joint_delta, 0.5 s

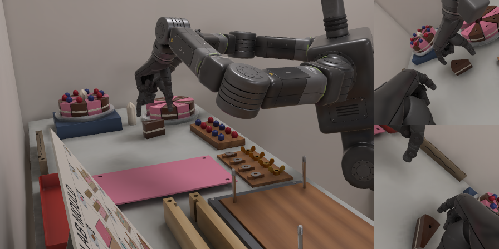R joints 105 4 -83 71 74 -67 32, 591 118 944, -1 0 -100, 80 60 -1, 59, tips 15 -4 125, 15 97 126, 6 43 74, -10 40 66, -21 39 59. L joints 112 63 -78 105 93 -74 15, 516 261 1012, 0 0 -100, -87 49 0, 53, tips 15 -1 124, 15 -93 125, 6 -44 74, -10 -40 66, -21 -39 59. Torso joints 187. Base. Camera -24 1548 1337, 32 -90 -28, -95 -32 -7

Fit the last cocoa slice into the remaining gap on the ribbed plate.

R499490499483494504500499t500500500i500500500m500500500r500500499l500500500 L500500500500500500500501t500501500i500500500m500500500r500500499l500500500 B500500500
